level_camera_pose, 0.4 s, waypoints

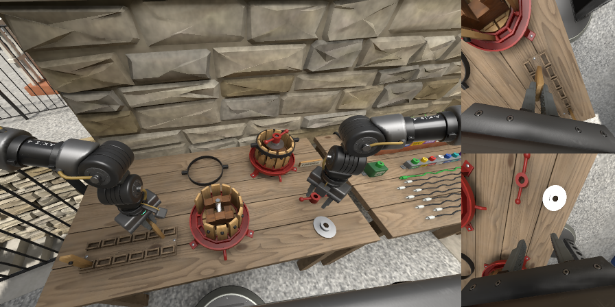R 306 562 308, -1 100 -1, 65 0 -76, 50. L -263 573 226, -1 100 0, -51 0 -86, 11. Base. Camera 773, 0 73 69, 100 0 0
R577640327499600499565500424050 L434643307499600500449500414011 B500500500

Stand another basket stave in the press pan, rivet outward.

R576640327 L466642308500600500425500434000
